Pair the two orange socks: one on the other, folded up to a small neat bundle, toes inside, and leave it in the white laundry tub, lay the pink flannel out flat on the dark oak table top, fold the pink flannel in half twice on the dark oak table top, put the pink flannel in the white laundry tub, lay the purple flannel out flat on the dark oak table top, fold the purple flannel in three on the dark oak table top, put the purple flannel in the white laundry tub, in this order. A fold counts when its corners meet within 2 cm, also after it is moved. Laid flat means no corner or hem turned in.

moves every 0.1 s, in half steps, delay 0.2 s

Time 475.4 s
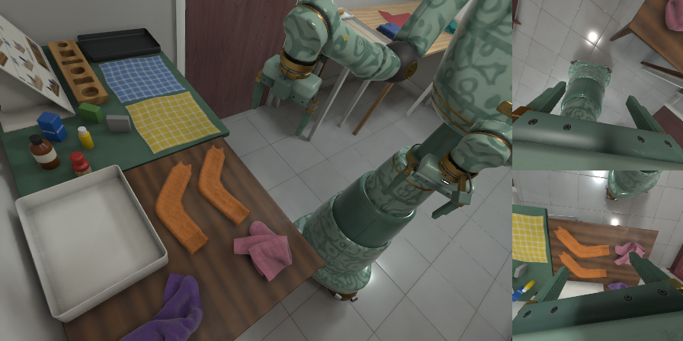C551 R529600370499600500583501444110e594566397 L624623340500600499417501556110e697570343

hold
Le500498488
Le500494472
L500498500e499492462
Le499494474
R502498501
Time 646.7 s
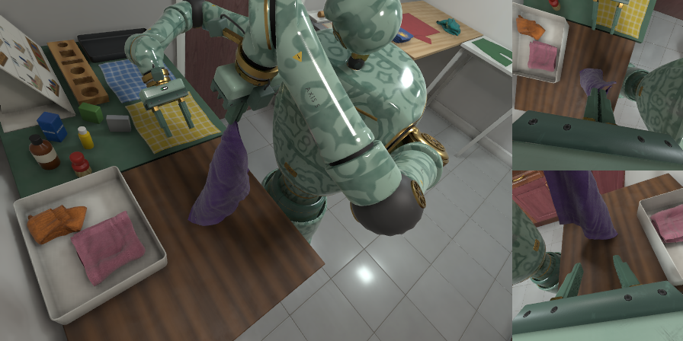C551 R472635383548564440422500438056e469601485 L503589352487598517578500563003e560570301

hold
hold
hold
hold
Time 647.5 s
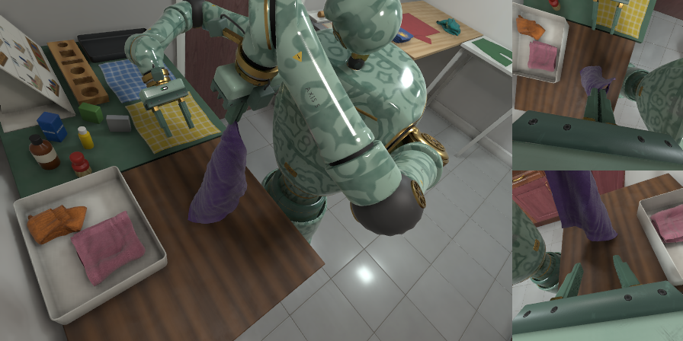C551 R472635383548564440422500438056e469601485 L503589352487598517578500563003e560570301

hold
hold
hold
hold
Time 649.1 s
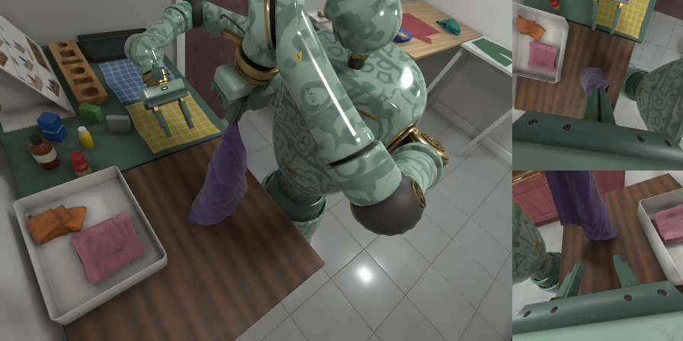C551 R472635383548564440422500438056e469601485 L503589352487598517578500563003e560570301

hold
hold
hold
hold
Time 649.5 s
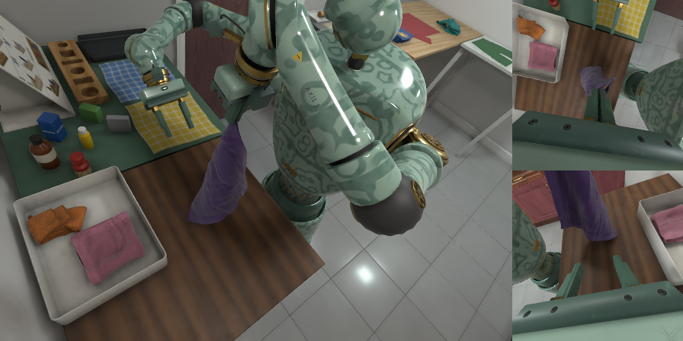C551 R472635383548564440422500438056e469601485 L503589352487598517578500563003e560570301

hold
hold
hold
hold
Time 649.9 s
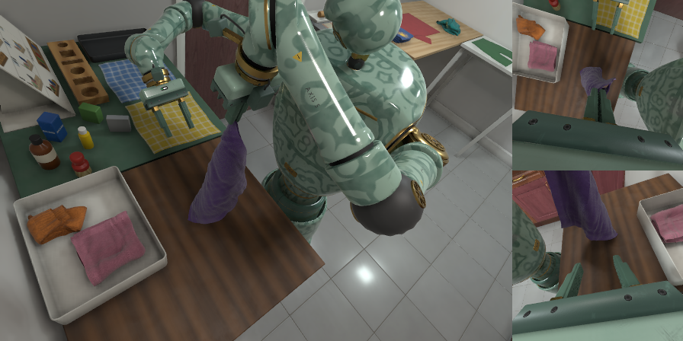C551 R472635383548564440422500438056e469601485 L503589352487598517578500563003e560570301

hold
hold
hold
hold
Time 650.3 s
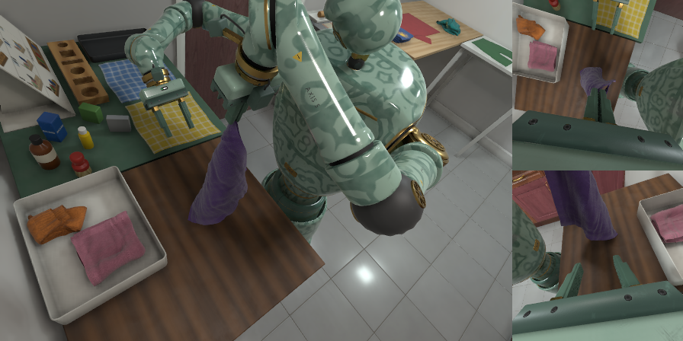C551 R472635383548564440422500438056e469601485 L503589352487598517578500563003e560570301

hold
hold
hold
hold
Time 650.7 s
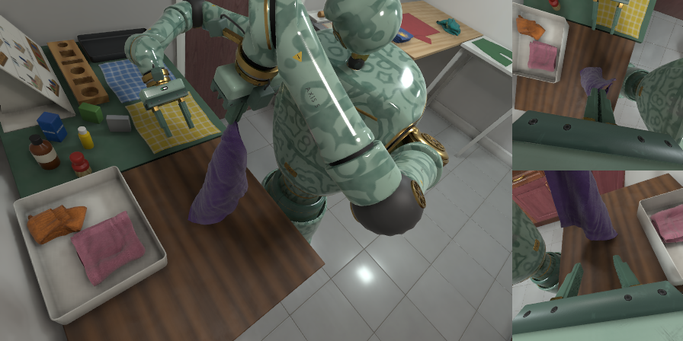C551 R472635383548564440422500438056e469601485 L503589352487598517578500563003e560570301

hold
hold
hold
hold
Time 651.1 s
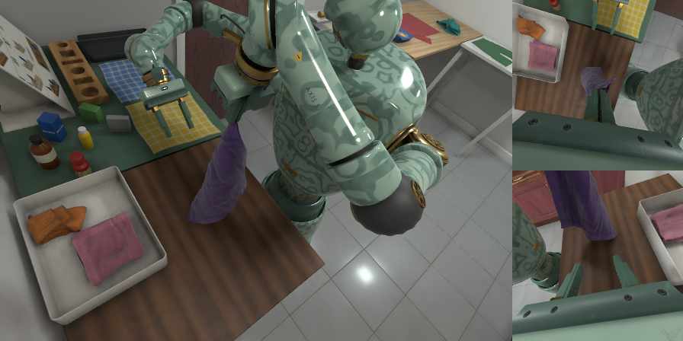C551 R472635383548564440422500438056e469601485 L503589352487598517578500563003e560570301

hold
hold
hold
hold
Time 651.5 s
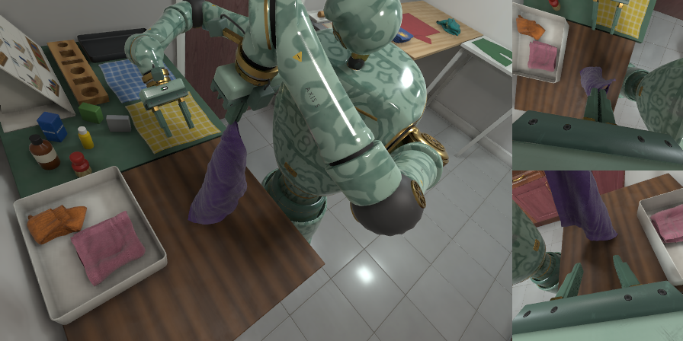C551 R472635383548564440422500438056e469601485 L503589352487598517578500563003e560570301

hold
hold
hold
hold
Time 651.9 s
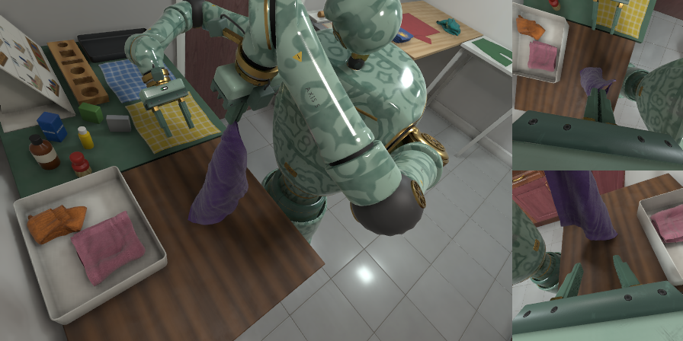C551 R472635383548564440422500438056e469601485 L503589352487598517578500563003e560570301

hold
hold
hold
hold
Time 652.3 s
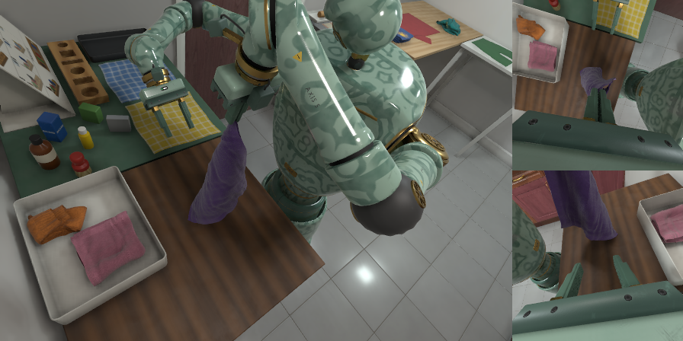C551 R472635383548564440422500438056e469601485 L503589352487598517578500563003e560570301

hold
R502498501500500500488 L502498501500496500500
R503500499 L503498499501492498500
R504500498498498499500 L503500499501488498500
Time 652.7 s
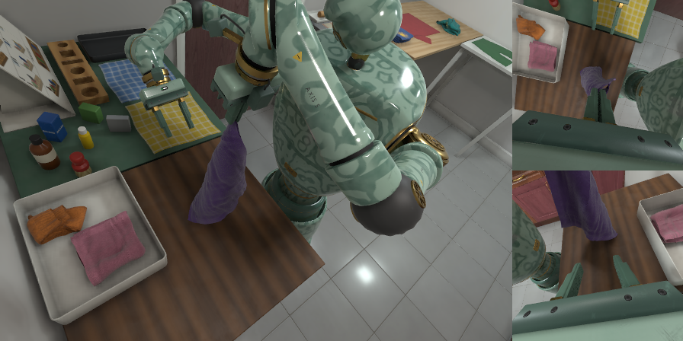C551 R472635383548564440422500438056e469601485 L503589352487598517578500563003e560570301

R504502498498496499500 L503500499504482498500
R505504496498496499500 L504498498505474496500
R508504495498496499500 L505498496504470493500
R508504495498494499500 L505498496504464493500e509490496
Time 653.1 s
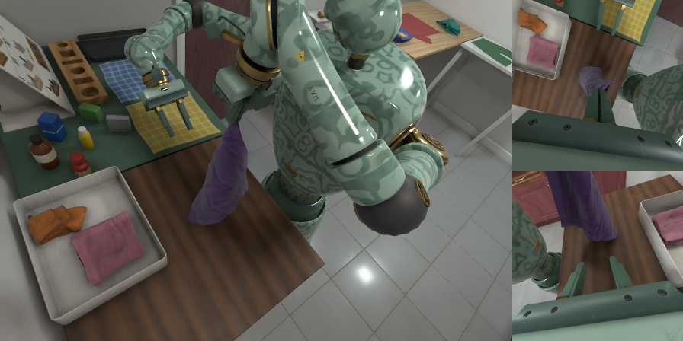C551 R473636383549564441423500436044e468602484 L504589351486598517570497571003e561569300

R508506495498494499500 L505498496507456492500
R509508493497494498500 L505500496508450491500
R511508493497492498500 L506500494508446491500
R511508493497492498500 L506498494508444491500
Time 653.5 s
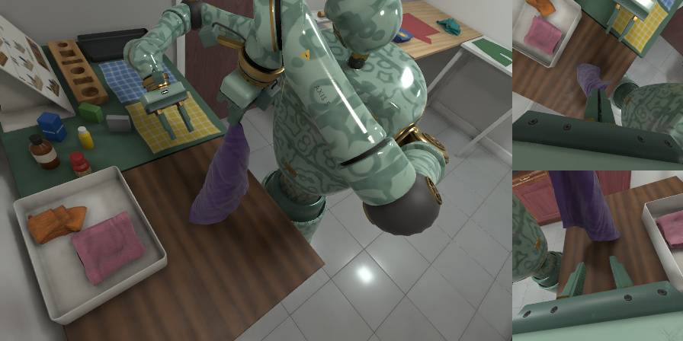C551 R474637381552562442426500433044e467602483 L505589350487598517546491588003e564566299

R510508492498492496500 L506498494508444491500
R510506492498494496500 L507498497506448490500
R509506493497494498500 L505498496506454490500
R508506495497494498500 L505498496507460492500
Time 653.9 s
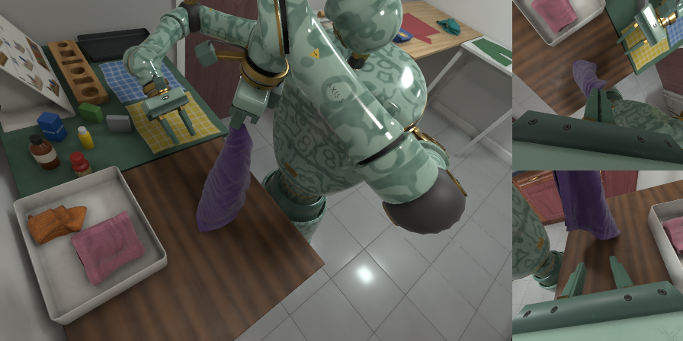C551 R476639379557560444430501429044e466604480 L506589349486598517505484599003e568560299

R508504495498496499500 L505500496506466494500
R508502495498496499500 L504498498503472495500e507494500
R505502499 L503498499502478497500
R503502499 L502498501502486497500
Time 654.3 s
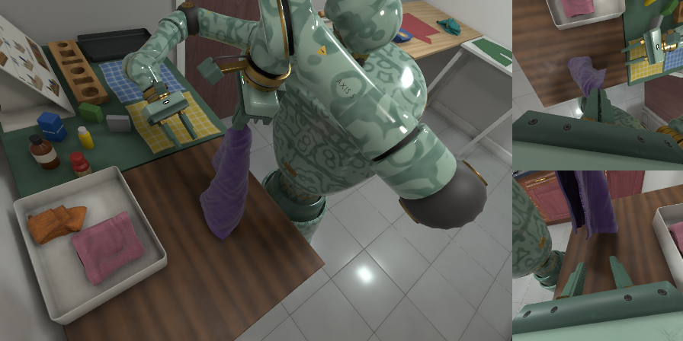C551 R478640378560558445432500426044e466605478 L506589348487598517479481596003e571558299

L503498499501490498500
R503500499500498500500
L502500501500498500500
hold
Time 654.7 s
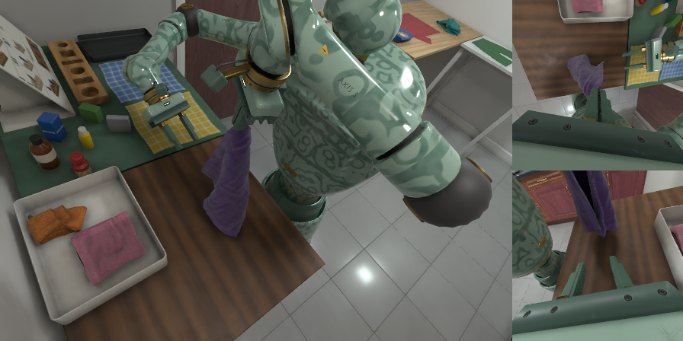C551 R478641378561558445433500426044e465606478 L507589348487598516466480592003e571557299

hold
hold
hold
R502498501
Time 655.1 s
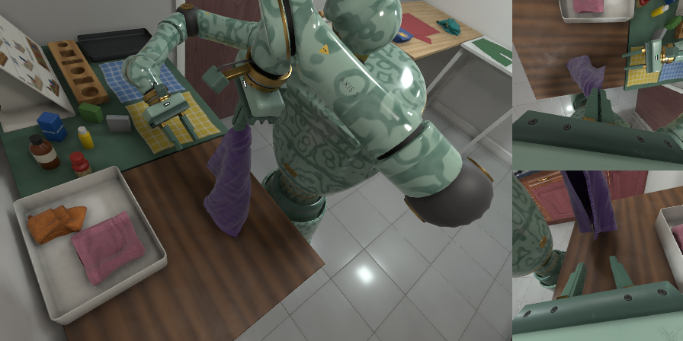C551 R478641378561558446434500425044e465606477 L507589348487598516466480592003e571557299

hold
hold
hold
hold
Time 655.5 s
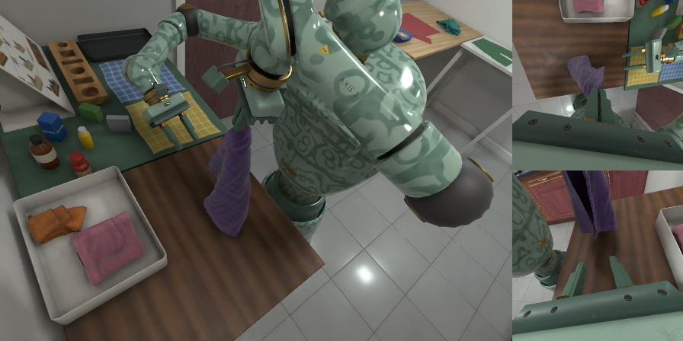C551 R479641378561558446434500425044e465606478 L507589348487598516466480592003e571557299

hold
hold
hold
hold
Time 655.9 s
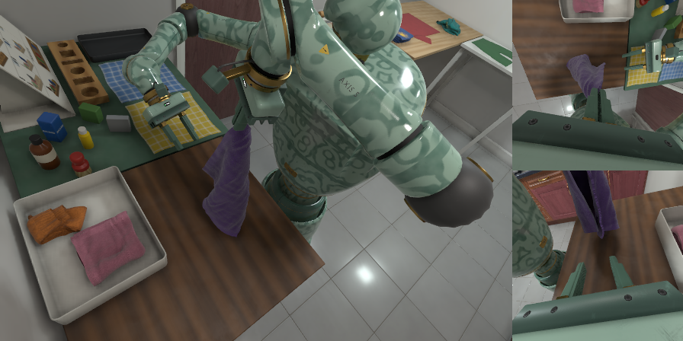C551 R479641378561558446434500425044e465606478 L507589348487598516466480592003e571557299

hold
hold
hold
hold
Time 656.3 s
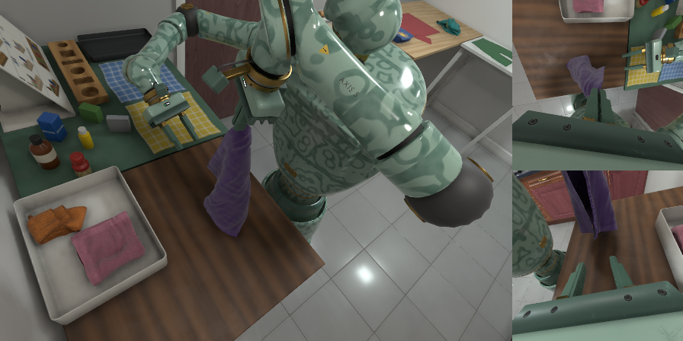C551 R479641378561558446434500425044e465606478 L507589348487598516466480592003e571557299

hold
hold
hold
hold
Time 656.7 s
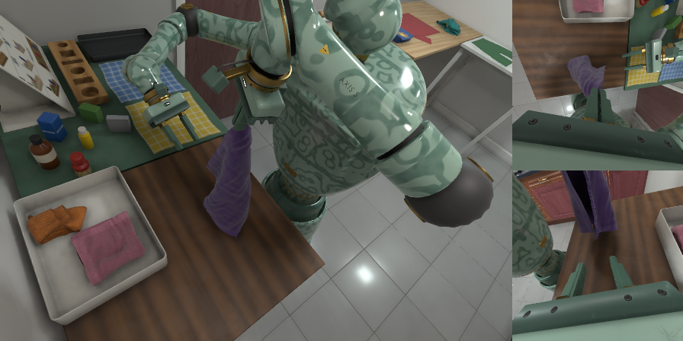C551 R479641378561558446434500425044e465606478 L507589348487598516466480592003e571557299

hold
hold
hold
R509492485500508500494
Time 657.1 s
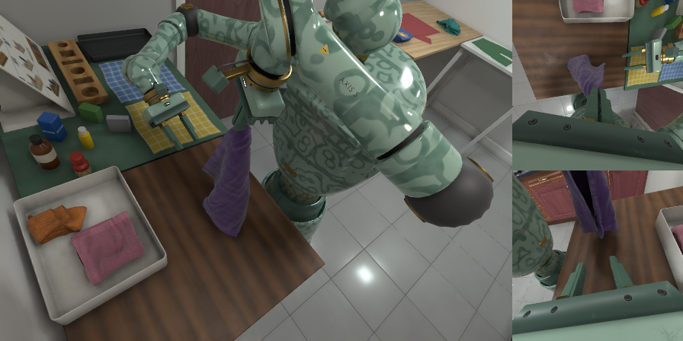C551 R479641378561558446434500425044e465606478 L507589348487598516466480592003e571557299

R516486465502518501500
R526480445503528502500
R531474432502534501500e491488480
R532478431499532502500
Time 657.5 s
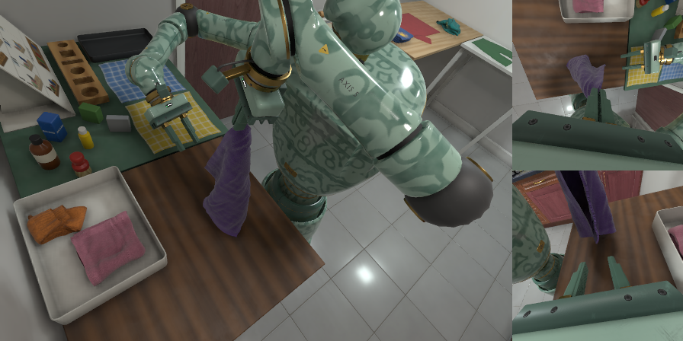C551 R481639373556558441427501431038e465606476 L507589348487598516466480592003e571557299

R532486438499524502500
R531498444500512500500
R528506454500504500500
R518518469
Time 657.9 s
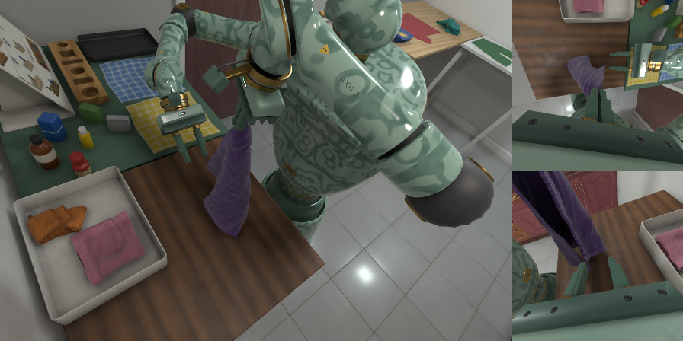C551 R488635359544558431415500447038e462604468 L507589348487598516466480592003e571557299

R510528487
R504536505 L502498501
R499536513
R497530512
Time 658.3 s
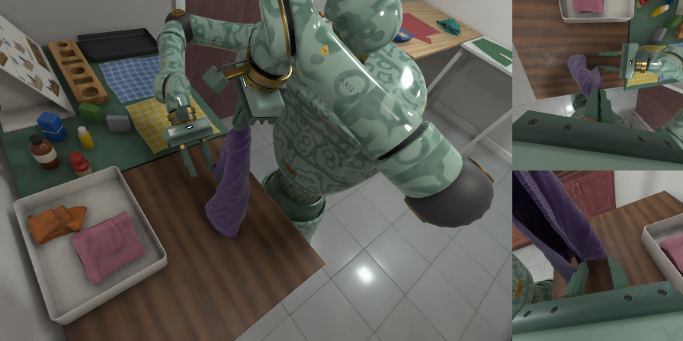C551 R492639353544557431415501447038e461607464 L507589348487598516466480592003e571557299

R498522508
R499512506
hold
hold
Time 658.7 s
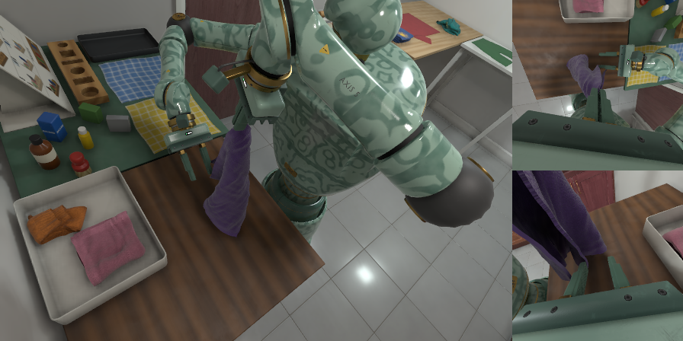C551 R491646355543557431415501447038e462609466 L507589348487598516466480592003e571557299

hold
hold
hold
hold
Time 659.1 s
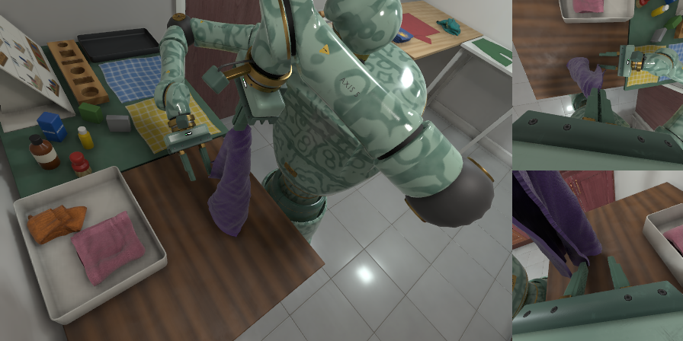C551 R491646355543557431415500447038e462609466 L507589348487598516466480592003e571557299

hold
hold
hold
hold
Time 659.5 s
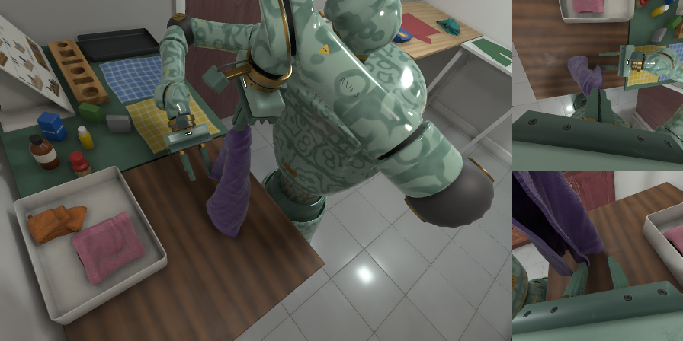C551 R491646355543557431415500447038e462609466 L507589348487598516466480592003e571557299

hold
hold
hold
hold
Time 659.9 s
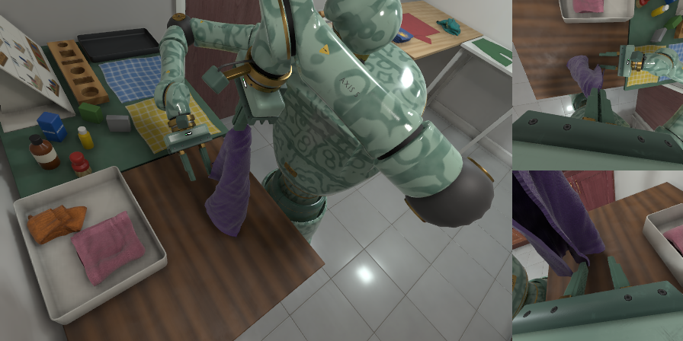C551 R491646355543557431415500447038e462609466 L507589348487598516466480592003e571557299

hold
hold
hold
hold
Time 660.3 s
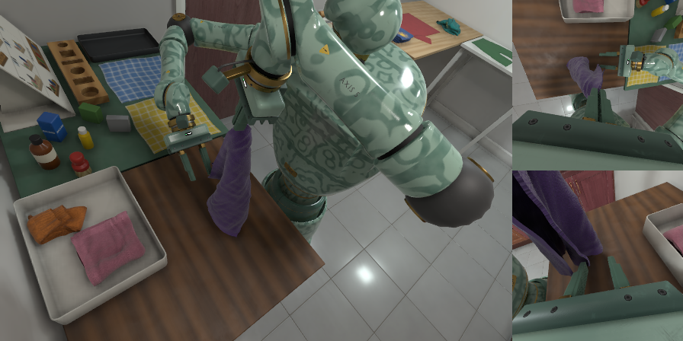C551 R491646355543557431415500447038e462609466 L507589348487598516466480592003e571557299

R506496506
R510492511
R513490513
R515492514
R517498510
R513504505
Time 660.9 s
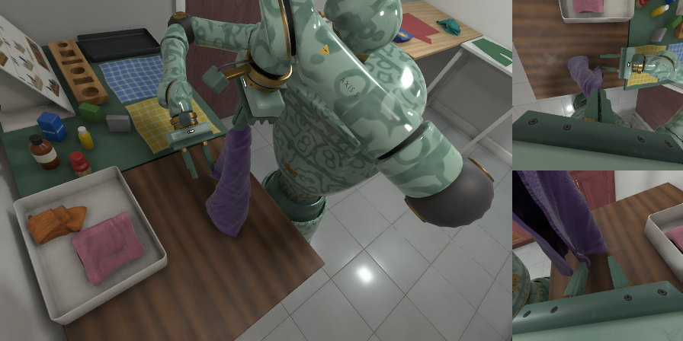C551 R493644357543557431415500447038e462608468 L507589348487598516466480592003e571557299

R508504502
hold
hold
hold
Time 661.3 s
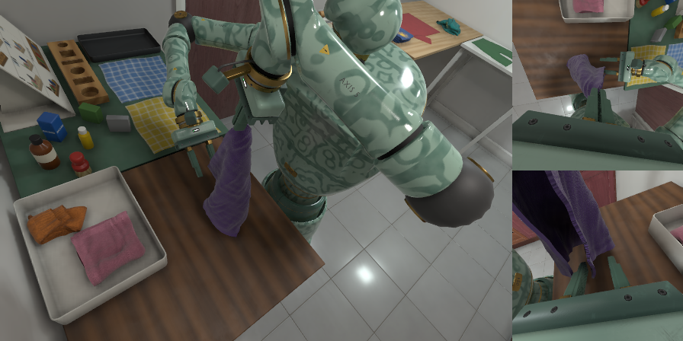C551 R495645359543557431415500447038e462608469 L507589348487598516466480592003e571557299

hold
hold
hold
hold
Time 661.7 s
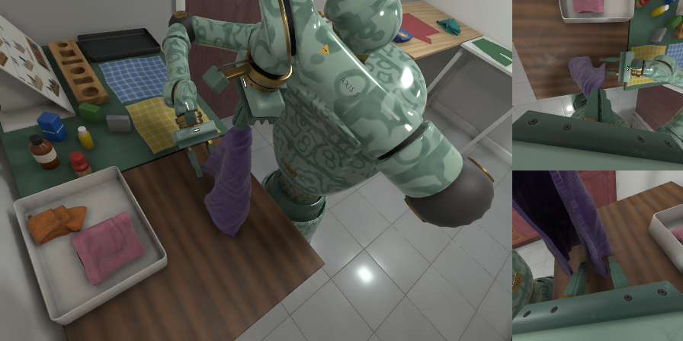C551 R495645359543557431415500447038e462608469 L507589348487598516466480592003e571557299

hold
hold
hold
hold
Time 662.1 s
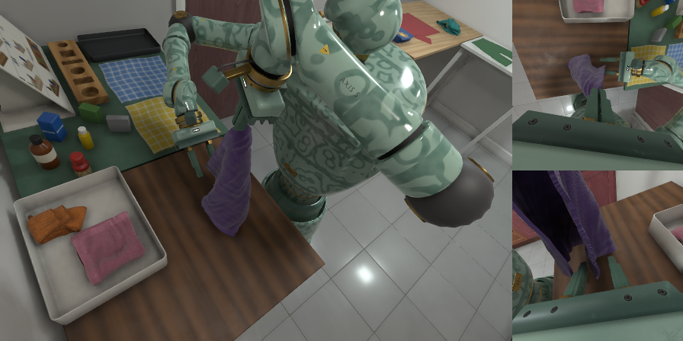C551 R495645359543557431415500447038e462608469 L507589348487598516466480592003e571557299

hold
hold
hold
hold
